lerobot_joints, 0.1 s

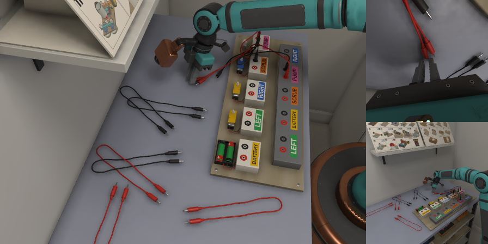R joints 25 13 98 15 60 -58, 755 -270 22, 24 13 -96, -46 89 1, 12. Camera 797 587 852, -1 -63 -78, -100 1 0
{"j1.pos": 25.0, "j2.pos": 12.6, "j3.pos": 98.0, "j4.pos": 14.7, "j5.pos": 60.4, "j6.pos": -58.4, "grip.pos": 11}

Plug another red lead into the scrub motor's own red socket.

{"j1.pos": 25.0, "j2.pos": 12.8, "j3.pos": 98.4, "j4.pos": 14.7, "j5.pos": 59.7, "j6.pos": -58.4, "grip.pos": 0}
